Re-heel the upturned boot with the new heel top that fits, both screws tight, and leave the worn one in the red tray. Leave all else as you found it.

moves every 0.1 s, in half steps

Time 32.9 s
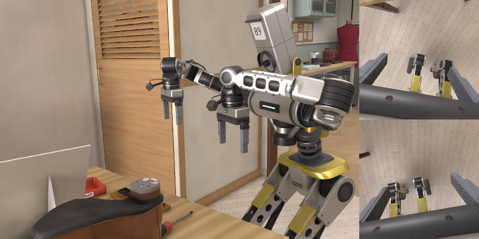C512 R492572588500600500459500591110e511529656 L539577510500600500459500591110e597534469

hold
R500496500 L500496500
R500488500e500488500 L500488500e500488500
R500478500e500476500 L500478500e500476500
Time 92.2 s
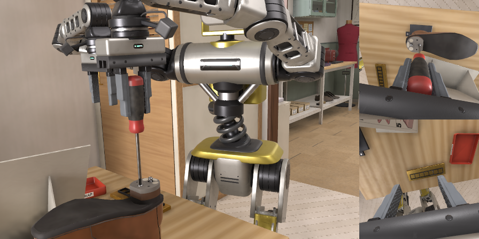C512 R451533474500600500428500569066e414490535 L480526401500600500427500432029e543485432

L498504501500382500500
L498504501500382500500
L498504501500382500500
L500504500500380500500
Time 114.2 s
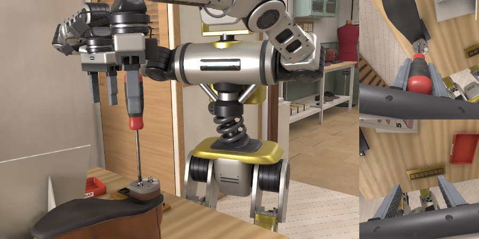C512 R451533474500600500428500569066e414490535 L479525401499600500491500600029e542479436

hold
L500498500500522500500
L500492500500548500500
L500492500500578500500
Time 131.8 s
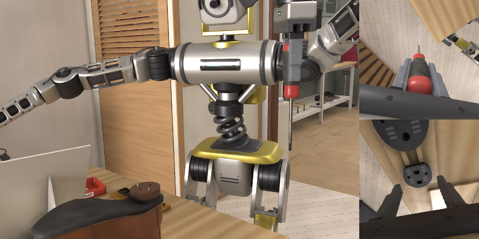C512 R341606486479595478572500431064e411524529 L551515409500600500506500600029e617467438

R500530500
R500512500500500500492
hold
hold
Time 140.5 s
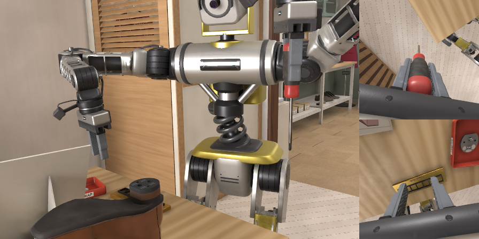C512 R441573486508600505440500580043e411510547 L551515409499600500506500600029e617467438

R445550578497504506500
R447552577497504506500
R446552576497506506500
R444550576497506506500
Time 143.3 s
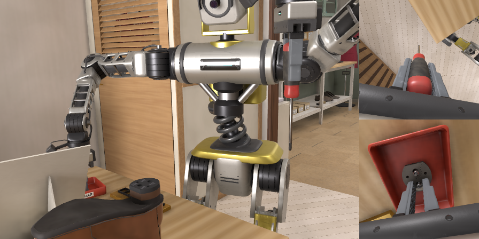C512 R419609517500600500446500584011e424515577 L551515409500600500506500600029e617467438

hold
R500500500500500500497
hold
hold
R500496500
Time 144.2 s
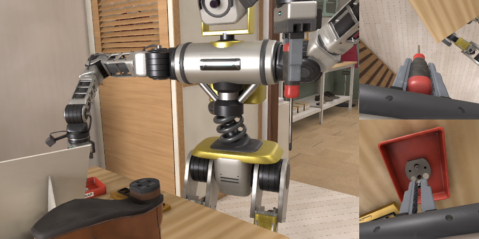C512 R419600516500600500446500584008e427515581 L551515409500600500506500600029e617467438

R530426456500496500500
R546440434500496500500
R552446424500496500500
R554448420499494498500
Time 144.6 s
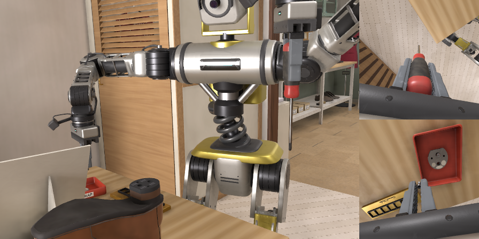C512 R427587506499600500444500583008e421515574 L551515409500600500506500600029e617467438

R554450420499494498500
R555450422500496500500
R555448422500496500500
R552448421500494500500
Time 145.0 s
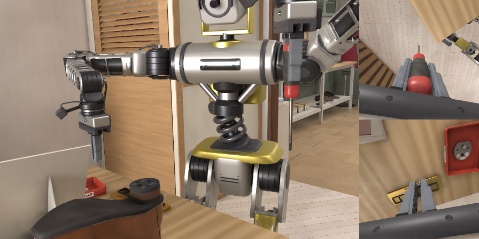C512 R440574486499600500440500580008e412512552 L551515409500600500506500600029e617467438

R552448421499494498500e487466389
R555450422499494498500
R553450423500496500500
R553450423500496500500
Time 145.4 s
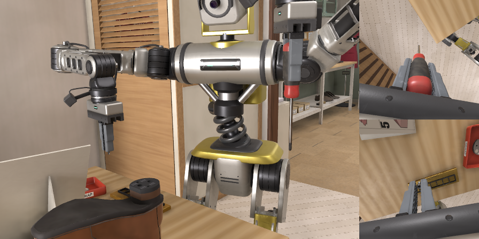C512 R452562469499600500437499578008e411504528 L551515409500600500506500600029e617467438

R552450421499494498500
R551452419499494498500
R547462415500494500500
R542470411
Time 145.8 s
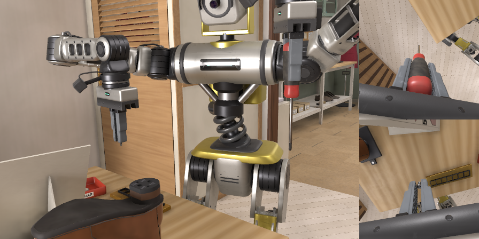C512 R464552451500600501434499575008e418498506 L551515409500600500506500600029e617467438

R537480405497496499500e548482417
R533490402497494499500e552486421
R528496398498494501500
R527502396498494501500
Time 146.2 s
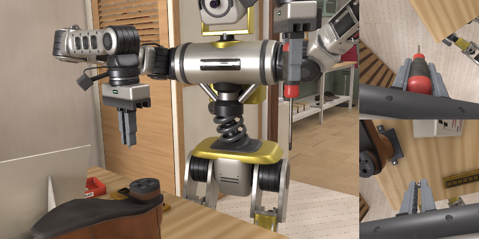C512 R472549430500600501431499573008e430496488 L551515409500600500506500600029e617467438

R526502394
R525502395498496501500
R523508405498494501500
R517516420
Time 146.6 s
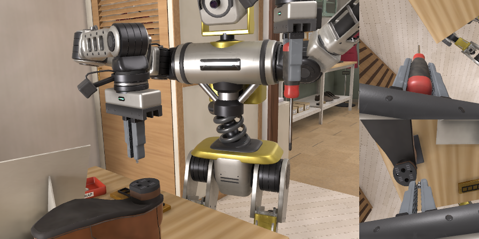C512 R478550407500600501429499570008e448498472 L551515409500600500506500600029e617467438

R507530450497498499500
R501542481
R496530497
hold
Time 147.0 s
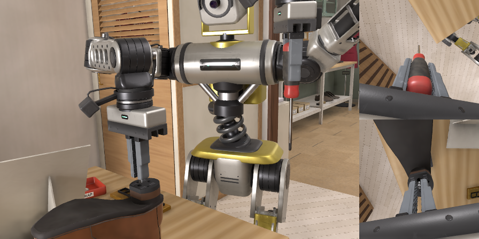C512 R479556401501600500428500569008e453502468 L551515409500600500506500600029e617467438

hold
hold
R497506499
R496512497
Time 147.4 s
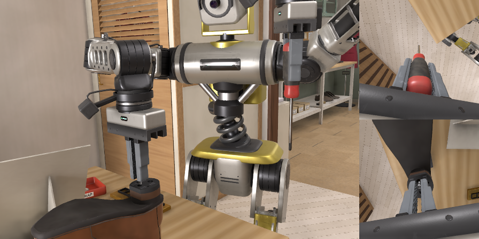C512 R479557401500600500428500570008e453502468 L551515409500600500506500600029e617467438

R498514496
R500510500
R500508500
hold
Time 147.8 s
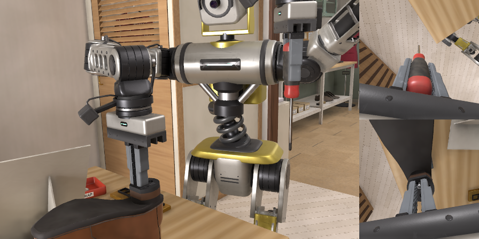C512 R479559401501600500428500569008e453504468 L551515409500600500506500600029e617467438

R500502500
hold
hold
R500500500500500500510
R500500500500500500508
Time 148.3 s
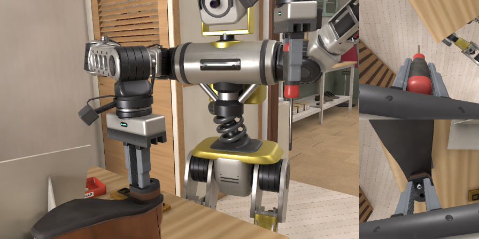C512 R479559401500600500428500570017e453504468 L551515409500600500506500600029e617467438

hold
R500500500
R498480505
R496446514
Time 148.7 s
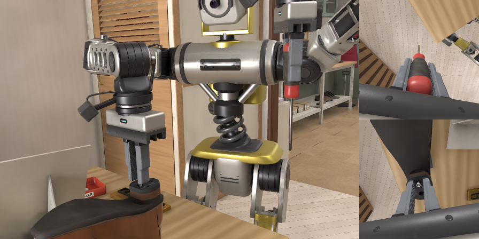C512 R479556401500600500428500569016e453503468 L551515409500600500506500600029e617467438

R491438537500502500510
R482464571500504500500
R473490597500504500513
R471500605500504500500
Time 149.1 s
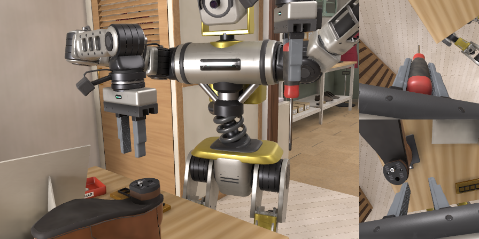C512 R474549418500600499430501571035e439497478 L551515409499600500506500600029e617467438

R474500606503506501507e429488574
R475500605503506501500e437490576
R473504604502506499500e440498581
R466510601
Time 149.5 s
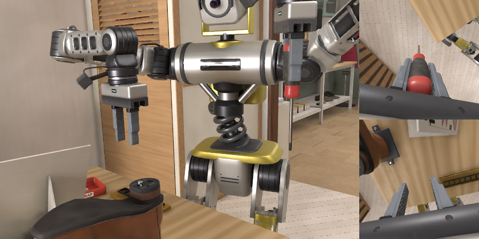C512 R468550440500600499433501574042e424496495 L551515409499600500506500600029e617467438

R461518595502504499500
R456528590502506499500
R449540585503506501500
R443546579503506501500
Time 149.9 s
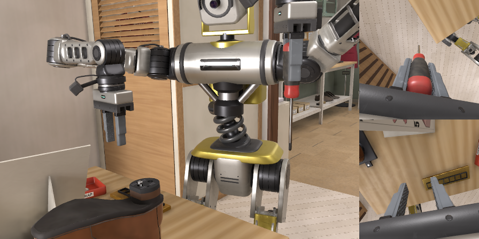C512 R457557460500600499436500576042e414500514 L551515409499600500506500600029e617467438

R441550576
R440552574500504500500
R440550574500506500500
R441550576502506499500
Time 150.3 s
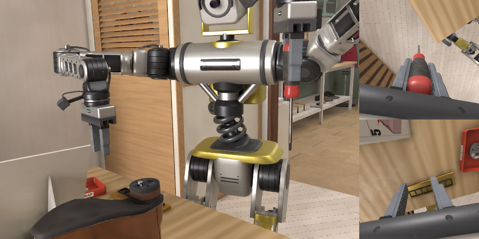C512 R444568476500600499439501579042e410508537 L551515409499600500506500600029e617467438

R443550575503506501500
R440550574501506502500
R440550574
R440550574500504500500
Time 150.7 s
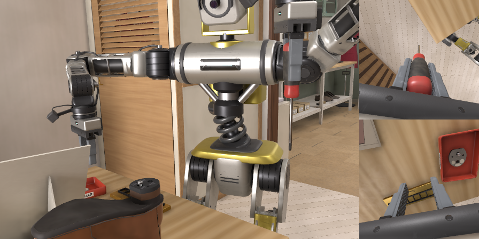C512 R431579492500600500441500581042e415513560 L551515409499600500506500600029e617467438

R440550574500506500500
R440550574501506502500e540508572
R444552572501504502500e537508559
R445554567500504500500e533504548
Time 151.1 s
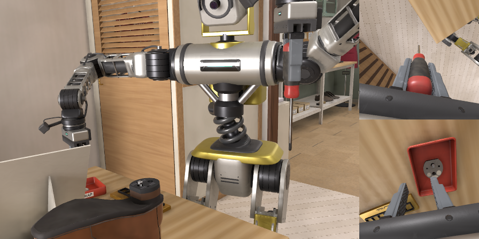C512 R418591508500600500445500583042e423515576 L551515409499600500506500600029e617467438

R457560551500504500500e517500523
R479572528e497500495
R492562511
R499530503
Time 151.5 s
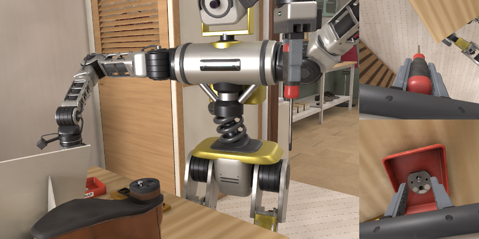C512 R413603514500600500446500584042e423515577 L551515409500600500506500600029e617467438

hold
hold
R500498500
R499504498500500500496
R500514500
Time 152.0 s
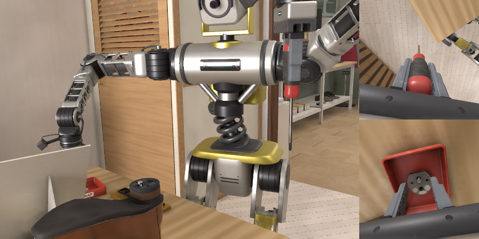C512 R413604514500600500446500584040e423515576 L551515409500600500506500600029e617467438

R500522500500500500496
R501522497500502500496
R502518499500500500496
R501510502500500500496
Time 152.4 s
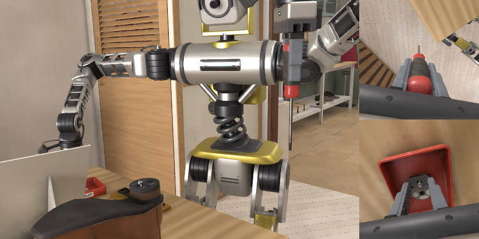C512 R414609514500600500446500584032e421515574 L551515409500600500506500600029e617467438

R500504500500500500496
R499502498500500500496
R500500500500500500496
R500500500500500500496
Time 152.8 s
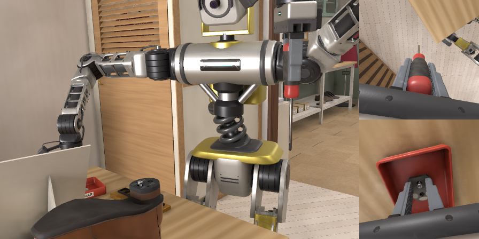C512 R414609514500600500446500584024e421515573 L551515409500600500506500600029e617467438

R500500500500500500496
R500500500500500500496
R500500500500500500496
R500500500500500500496
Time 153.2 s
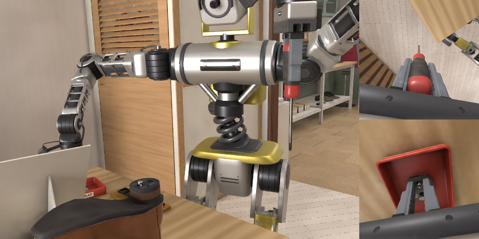C512 R414609514500600500446500584016e421515573 L551515409500600500506500600029e617467438

R500500500500500500496
R500500500500500500496
hold
R500500500500500500497
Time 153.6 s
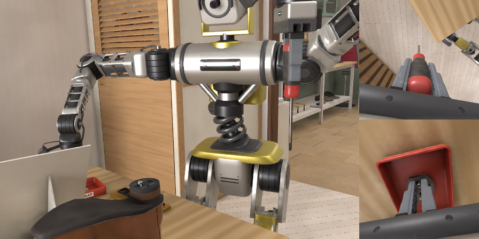C512 R414609514500600500446500584009e421515573 L551515409500600500506500600029e617467438

hold
hold
R500488500
R500466500
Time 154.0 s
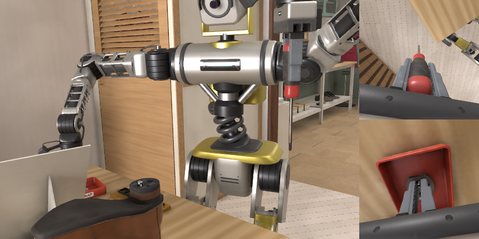C512 R414608514500600500446500584008e421515574 L551515409500600500506500600029e617467438

R503442496
R509422488
R523422471500498500500
R542434447500496500500
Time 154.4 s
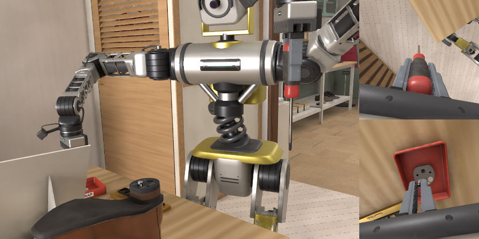C512 R416593510500600500445500584008e424514578 L551515409500600500506500600029e617467438

R554446432500494500500
R558450427
R558450427500496500500
R558450427500494500500
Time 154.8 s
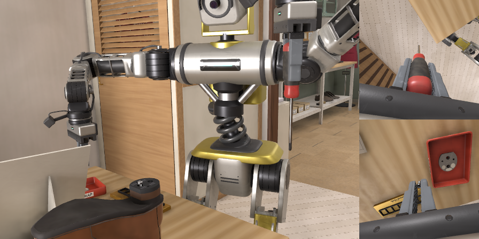C512 R427583497500600500443500582008e417514565 L551515409500600500506500600029e617467438

R560450426502494499500e468482408 Le500498500
R560450426501496497500
R558448427499496498500
R559450429500494500500
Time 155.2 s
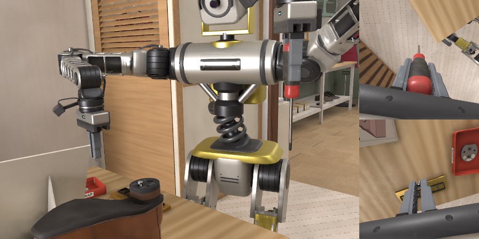C512 R442570479500600500439500580008e411509544 L551515409500600500506500600029e617467438

R558450427500494500500
R558450427499494498500e507464400
R558450427
R557452425500496500500
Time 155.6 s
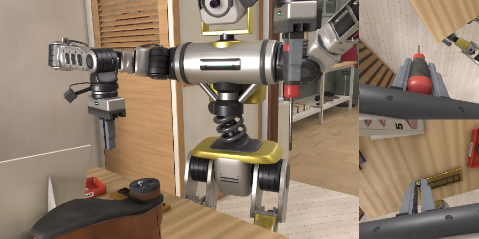C512 R455559463500600500436500577008e412502521 L551515409500600500506500600029e617467438

R556456424500494500500
R554462420497494499500
R550472416497494499500
R544482410500494500500e550482416
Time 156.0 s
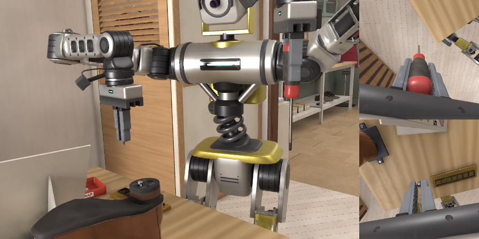C512 R466551448500600500434500575008e421497501 L551515409500600500506500600029e617467438

R542492406500494500500
R540498403
R537502402498496501500
R536502400498494501500
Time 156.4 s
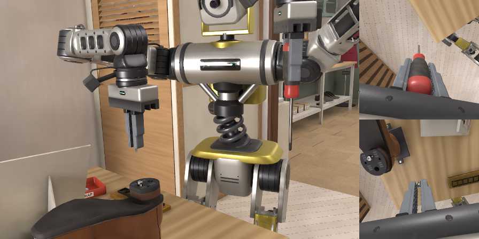C512 R476549424500600501430499572008e435496483 L551515409500600500506500600029e617467438

R535504406497494499500
R531510415497496499500
R521522438
R509538470498498501500
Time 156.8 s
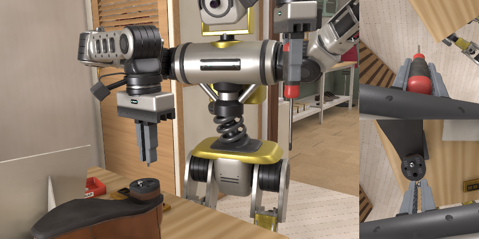C512 R484551407500600501428500570008e450499470 L551515409500600500506500600029e617467438

R498538492
R497520499
hold
hold
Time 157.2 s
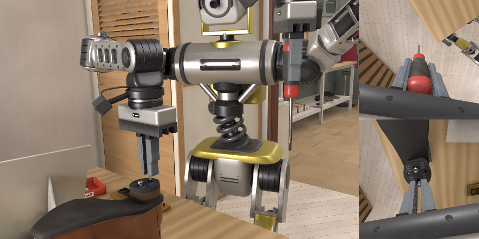C512 R484556406500600500428500569008e451501470 L551515409500600500506500600029e617467438

hold
R497506499
R499512498
R500512500
